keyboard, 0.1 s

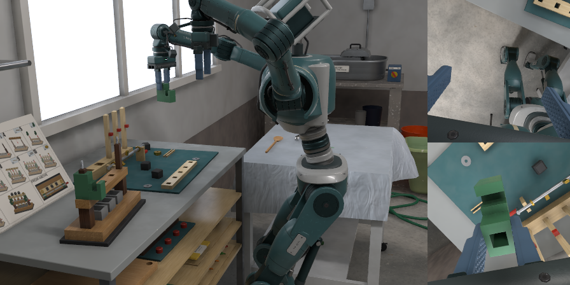R -205 302 1973, 0 100 0, -65 0 -76, 29. L -35 194 1515, 0 100 0, 18 0 98, 110. Base. Camera 613, -1 26 97, 100 2 0

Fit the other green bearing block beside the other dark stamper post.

R> x10 B 2 4 0.8
